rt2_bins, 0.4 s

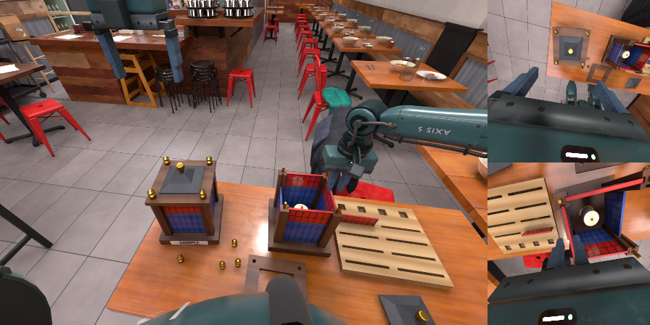R 517 -169 225, 0 0 -100, -8 100 0, 18. L 476 263 510, 0 0 -100, 0 -100 0, 110. Base. Camera 112 14 638, 74 13 -66, 17 -99 0

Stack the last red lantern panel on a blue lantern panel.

0 131 115 142 128 128 166 214 128 128 128 128 128 128 0 128 128 128
